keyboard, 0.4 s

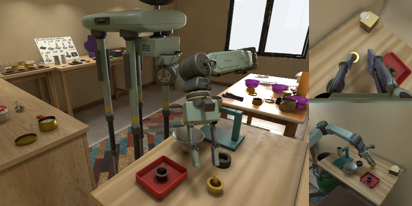R 122 323 405, 5 83 -55, -100 0 -9, 38. Camera 417, -1 38 93, 100 2 0

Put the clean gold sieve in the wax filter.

> d22 f8 s7 k1 q2
